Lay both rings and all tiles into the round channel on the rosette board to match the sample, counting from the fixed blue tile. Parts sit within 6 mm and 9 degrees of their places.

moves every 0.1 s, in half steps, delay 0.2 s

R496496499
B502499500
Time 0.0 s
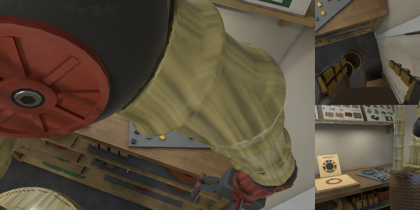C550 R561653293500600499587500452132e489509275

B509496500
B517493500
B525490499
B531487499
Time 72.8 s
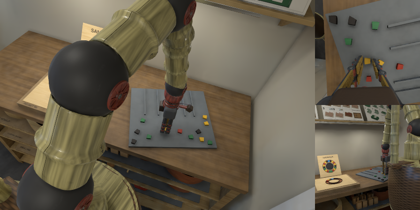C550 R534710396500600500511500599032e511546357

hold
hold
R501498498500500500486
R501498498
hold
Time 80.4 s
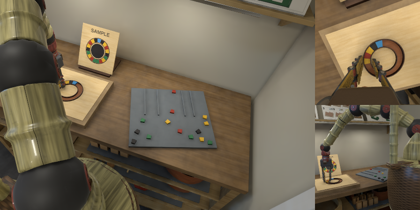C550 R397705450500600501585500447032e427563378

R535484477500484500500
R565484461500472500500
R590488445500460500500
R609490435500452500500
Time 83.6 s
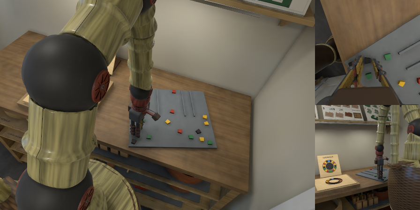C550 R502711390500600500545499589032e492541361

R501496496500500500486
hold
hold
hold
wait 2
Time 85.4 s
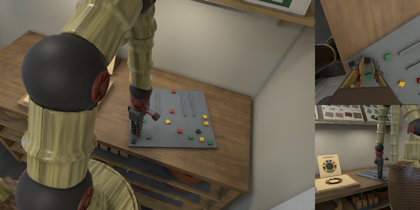C550 R502710390500600500545500589021e492540361

R464454514501512503500
R435458530499522502500
R409468546499532504500
R390482558500538504500
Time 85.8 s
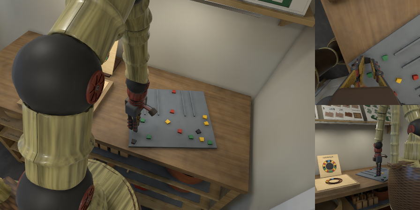C550 R494702393500600501553499585021e485534358

R382492561500540506500
R380498561500542506500
R380496561502542507500
R379496558502542507500
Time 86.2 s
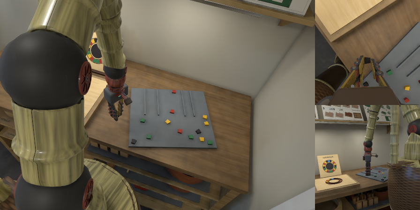C550 R470700406499600500575501566021e469535363

R377496562500542506500
R378498560499542508500
R379496563499542508500
R379496563500542506500
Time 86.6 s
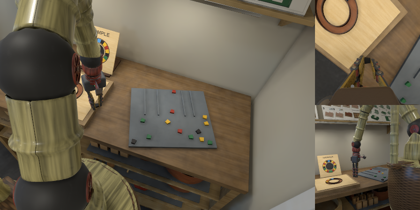C550 R444700419496600501592503540021e454539367

R379496563500544506500
R380498561500542506500
R383498558499540508500
R394500553498538506500
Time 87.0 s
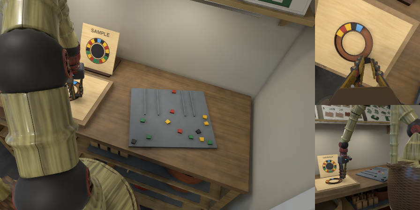C550 R421701431494600501599506513021e444544370

R410502544498532506500
R433502534500524504500
R455500523500518504500
R473500513501510503500
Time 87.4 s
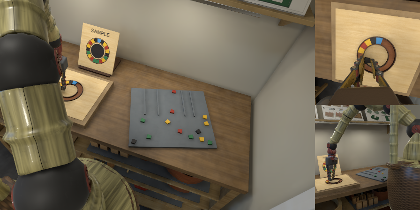C550 R400701442491600501599509488021e433553374

R489500506501504503500
hold
R501496498
hold
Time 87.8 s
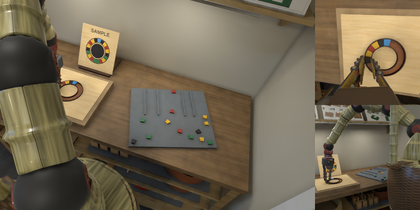C550 R395702445490599502598510482021e430557375

hold
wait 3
R501500496500502500500
R501504496
R500506496
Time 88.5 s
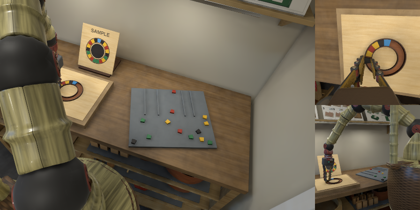C550 R395702445490599502598510482021e430557375

R501504496
R503502497
R506500496
R503498497500504496500
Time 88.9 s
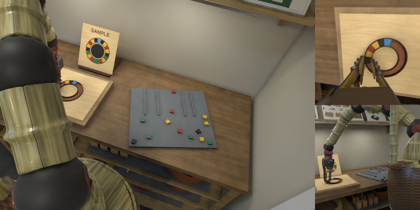C550 R395704445490599502598510481021e429558376

R501498498498506489500
R497498501497504486500
R498500499497504486500
hold
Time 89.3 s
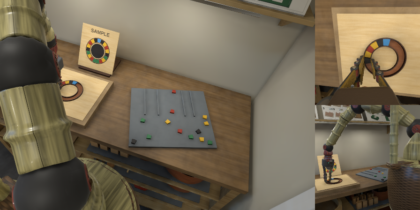C550 R395705445495600501597505478021e427560376

R501496498
hold
hold
R501496496500500500511
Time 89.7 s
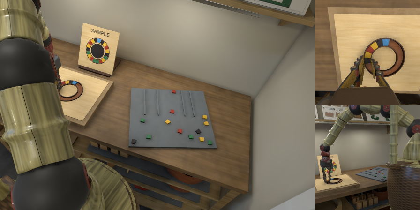C550 R395705445500600500597500477021e426561376

hold
hold
hold
hold
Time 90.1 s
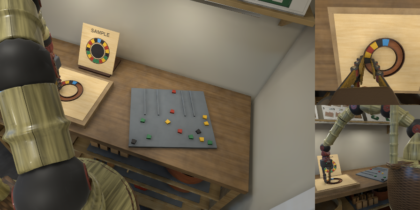C550 R395705445500600499597500477021e426561376

hold
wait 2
R501492498
R504488495
R519484490
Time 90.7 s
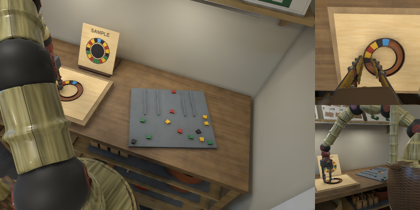C550 R395705445500600499597500477032e426561376

R539484483
R570484474
R595488464
R615492457
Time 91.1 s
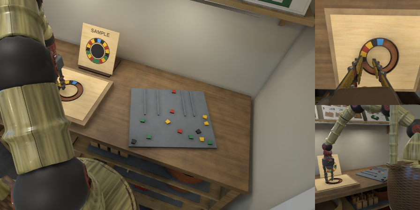C550 R403703442500600500597500477032e430556375

R625494454501500498500
R628496453
R626498452
R628498453
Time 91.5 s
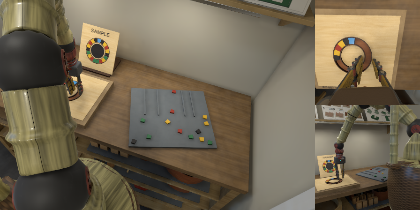C550 R425702435500600500597500477032e441549373

R628496453
R628496453
R628496453
R628498451499498497500
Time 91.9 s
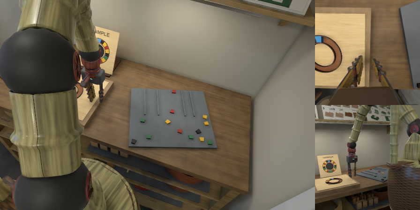C550 R452702425499600500597501477032e456543371

R628498453
R627502455
R624504456
R612510460
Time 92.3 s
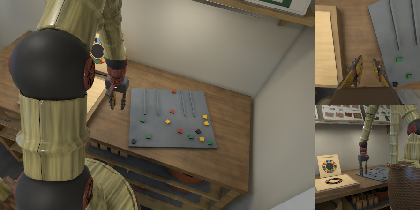C550 R479702416499600500597501478032e473539367

R595514464
R573516472
R553516480
R528512487
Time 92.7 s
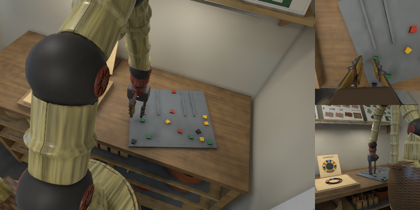C550 R503705408499600500597501478032e490541364

R513508494
hold
R503498497
hold
